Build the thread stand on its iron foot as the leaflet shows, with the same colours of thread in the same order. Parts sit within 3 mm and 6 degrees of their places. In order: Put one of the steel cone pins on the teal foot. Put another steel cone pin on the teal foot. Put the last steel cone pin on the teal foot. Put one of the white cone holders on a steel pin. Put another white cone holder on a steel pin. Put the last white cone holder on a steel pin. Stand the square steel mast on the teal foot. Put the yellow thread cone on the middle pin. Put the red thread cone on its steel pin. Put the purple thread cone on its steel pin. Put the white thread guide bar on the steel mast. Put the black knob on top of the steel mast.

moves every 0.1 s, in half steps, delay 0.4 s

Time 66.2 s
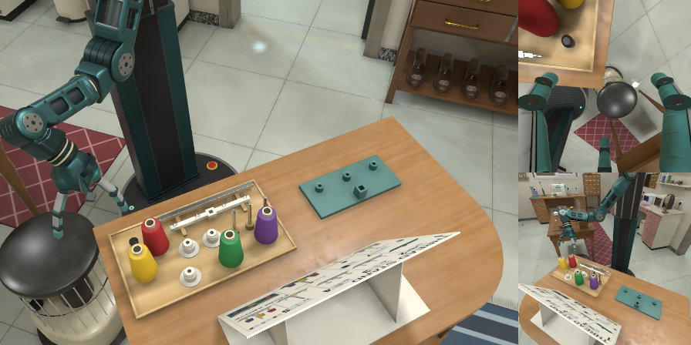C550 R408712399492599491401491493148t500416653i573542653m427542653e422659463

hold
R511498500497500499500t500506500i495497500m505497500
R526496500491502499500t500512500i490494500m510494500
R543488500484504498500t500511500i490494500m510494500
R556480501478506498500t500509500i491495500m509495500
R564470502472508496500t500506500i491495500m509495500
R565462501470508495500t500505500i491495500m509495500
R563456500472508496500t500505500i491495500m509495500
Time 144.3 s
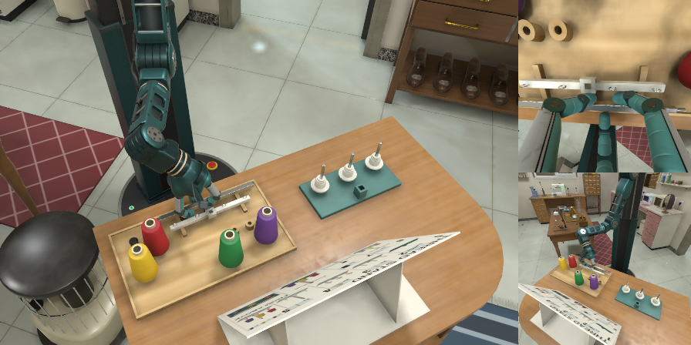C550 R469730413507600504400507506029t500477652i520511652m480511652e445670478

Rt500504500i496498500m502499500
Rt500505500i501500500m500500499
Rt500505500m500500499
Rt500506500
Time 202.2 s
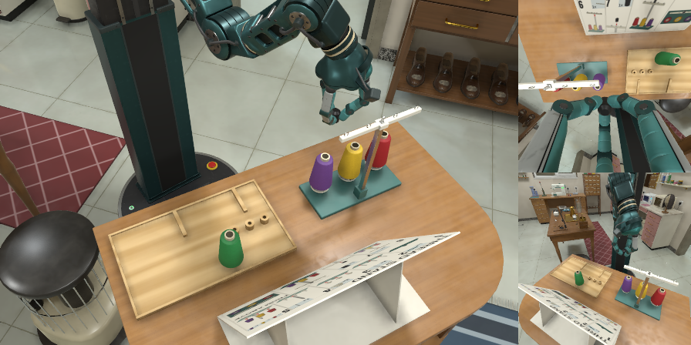C550 R547654416502600500401502511012t500487651i512507651m486508652e493636457

R532534510i467484474
R514534503i467484474
R504522500i467484474
Ri467484474
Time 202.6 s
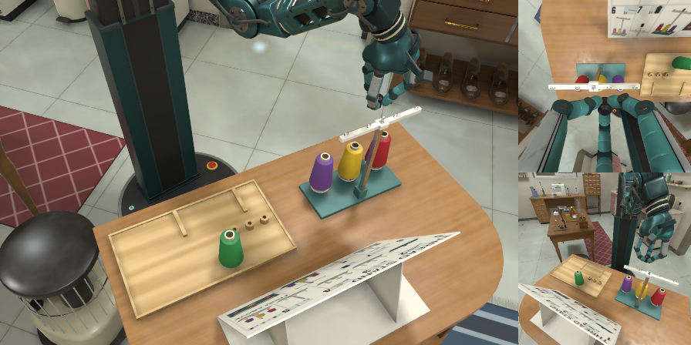C550 R566651422502600500400502507012t500487651i512507651m486508652e504626461

Ri467484474
Ri467484474
R498502501i467484474
R500506500503500503500i467484474
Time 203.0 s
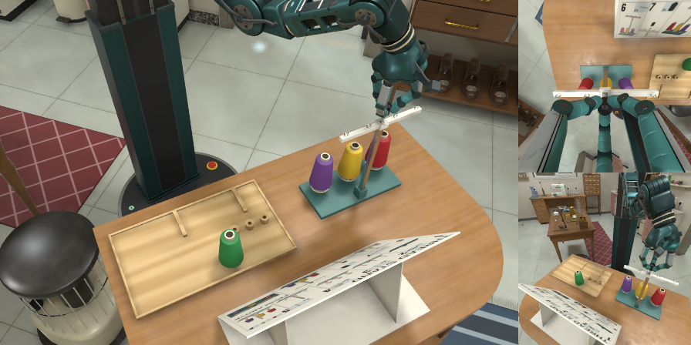C550 R572658424503600500400503508012t500487651i512507651m486508652e505626463

R499510498504500505500t499525484i467484474
R499514498t499525484i467484474
R500516500t499525484i467484474
R500510500i467484474
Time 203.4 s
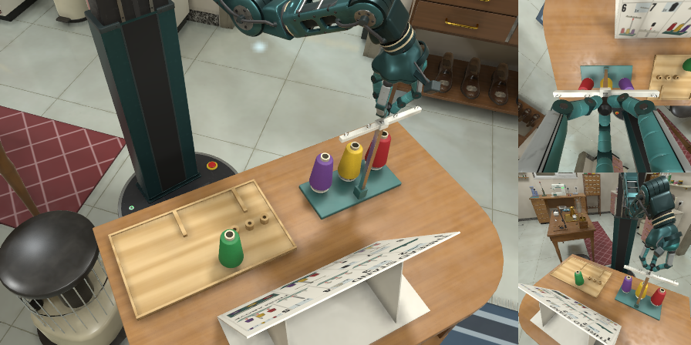C550 R572659424503600500400503508012t500487651i512507651m486508652e505627463

Ri467485474
R500500500i467485474m535481470
Ri467485474m535481470
R500502500i467485474
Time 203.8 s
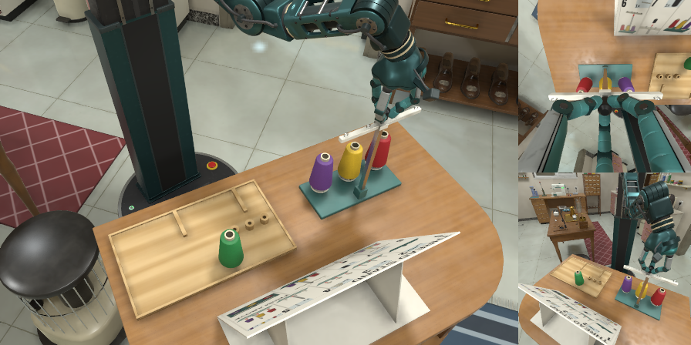C550 R572662424501600502400501508012t500487651i512507651m486508652e505626463

R500506500i467485474
R500510500501500502500t499519489i474488482m528484479
R500510500t500507497i490496495m511494495
R500508500t500499500i501500500m500500501
Rt500499500m499500500
R500502500t500499499i501501499m499501499
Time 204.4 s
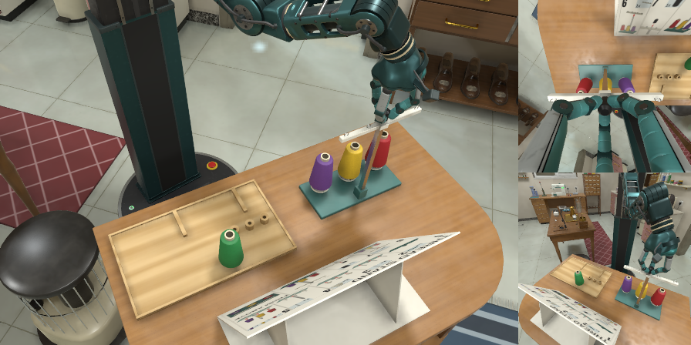C550 R572663424501600502400501508012t500487651i512507651m486508652e505626463

Rt500498499i501501499m499501499
Rt500495500i505503500m496502499
Rt500489501i510506501m492505500
Rt500491501i508505501m493504500
